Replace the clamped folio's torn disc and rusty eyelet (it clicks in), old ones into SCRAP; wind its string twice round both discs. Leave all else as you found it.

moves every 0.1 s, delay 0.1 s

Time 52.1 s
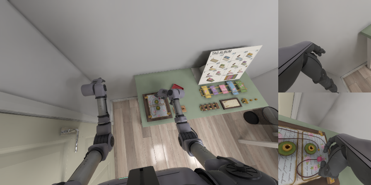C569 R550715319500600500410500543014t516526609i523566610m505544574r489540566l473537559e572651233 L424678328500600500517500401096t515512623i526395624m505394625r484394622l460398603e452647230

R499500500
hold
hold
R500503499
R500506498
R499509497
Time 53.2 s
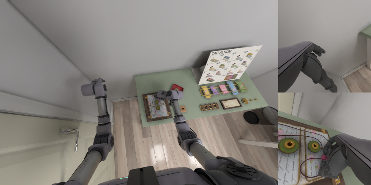C569 R549721319500600500410500543014t516526609i523566610m505544574r489540566l473537559e571651233 L424678328500600500517500401096t515512623i526395624m505394625r484394622l460398603e452647230

hold
Rt500501500i500498500
Rt500505500i500495500
Ri500495500
Ri500495500
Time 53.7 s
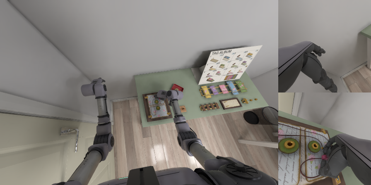C569 R549721319500600500410500543009t516529609i522562610m505544574r489540566l473537559e571651233 L424678328500600500517500401096t515512623i526395624m505394625r484394622l460398603e452647230

Rt500502500i500495500
Rt500502500i500495500
Rt500503500i500495500
Rt500503498i500496497
R501501500t501508496i500492495m500500497r500500497l500500498
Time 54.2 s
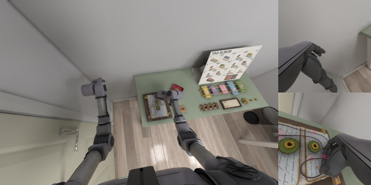C569 R549721319500600500410500543004t515531609i522557610m505544574r489540566l473537559e571651233 L424678328500600500517500401096t515512623i526395624m505394625r484394622l460398603e452647230

Rt502512493i499489492
Rm500500497r500500497l500500497
Rt502513495i499488494m500500497r500500497
Rt502512496i499488494m500500497l500500498
Rm500500497r500500497l500500498
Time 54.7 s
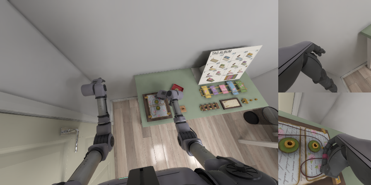C569 R549721319500600500410500543002t515533607i522556609m505544569r489540561l473537556e571651234 L424678328500600500517500401096t515512623i526395624m505394625r484394622l460398603e452647230

Rm500500497r500501497l500500498
R500499500
R501494499t503512495m500500497r500501498l500501498
R504489496
R512488484
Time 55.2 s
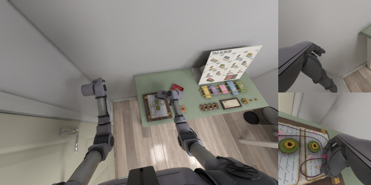C569 R550719318500600500410500543002t515533608i522556609m505544565r488541557l473538553e572651232 L424678328500600500517500401096t515512623i526395624m505394625r484394622l460398603e452647230

R520491470499499501500m500501498r500501499l500501498
R522499456
R517505449
R508508445500500500500
R500508444
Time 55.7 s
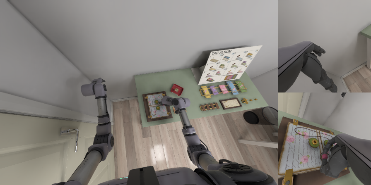C569 R558718296500600500409500543002t515533608i522556609m505545563r488542556l472539551e584650211 L424678328500600500517500401096t515512623i526395624m505394625r484394622l460398603e452647230

R486506449
R472504456
R457502474
R450500493
R451498516
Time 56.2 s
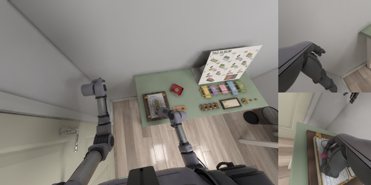C569 R543720278500600500410500543002t515533608i522556609m505545563r488542556l472539551e569651193 L424678328500600500517500401096t515512623i526395624m505394625r484394622l460398603e452647230

R457498533
R470499547
R480500554
R488500557t502513494i499487492r500501499l500501500
R492499557
